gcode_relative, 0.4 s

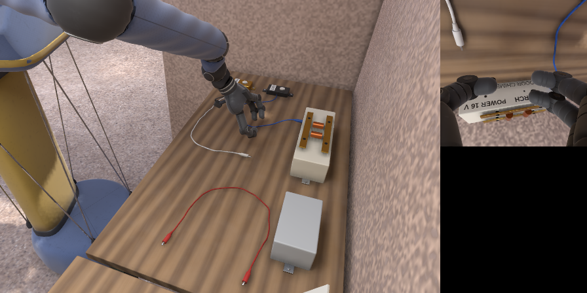R 863 -153 91, 57 6 -82, 23 94 24, 44, tips 0 -34 159, 15 33 160, -15 32 160. Camera 747 -1028 707, -1 77 -63, 100 2 1

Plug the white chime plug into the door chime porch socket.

G91 G1 X-40.2 Y-38.2 Z-19.6 A-1.8 B15.7 C-1.9 S44.5
